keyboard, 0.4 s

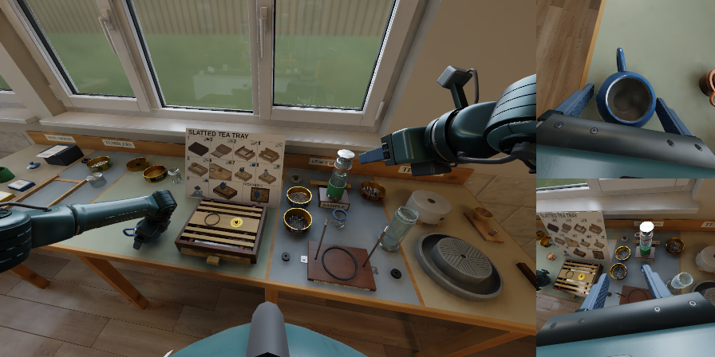R 224 210 329, -14 67 73, 98 0 19, 59. L -422 582 417, -56 82 11, 19 1 98, 105. Base. Head 0 39. Camera 1417, 0 63 78, 100 0 0

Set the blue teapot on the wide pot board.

L> f1 x8
